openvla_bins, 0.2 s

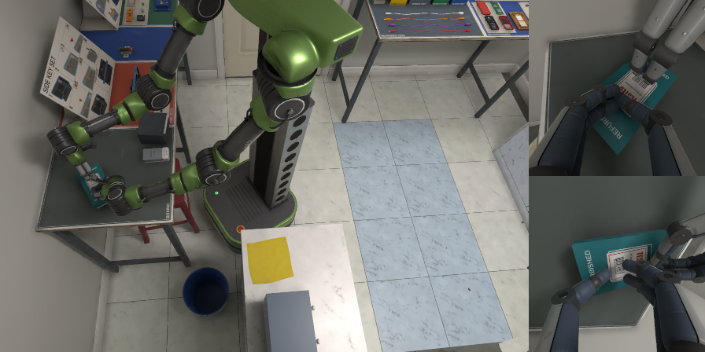R -690 -8 1380, 12 67 73, 57 56 -60, 16, tips 0 -17 145, 12 16 147, -12 16 147. L -648 51 1359, -79 10 61, 25 -85 46, 0, tips 0 5 144, 12 -4 146, -12 -3 144. Base. Camera 1332, 6 -46 -89

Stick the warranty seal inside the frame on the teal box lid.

128 130 130 133 126 129 32 128 128 128 128 128 128 128 128 128 128 128 128 128 128 128 0 128 128 128 128 128 128 128 128 128 128 128 128
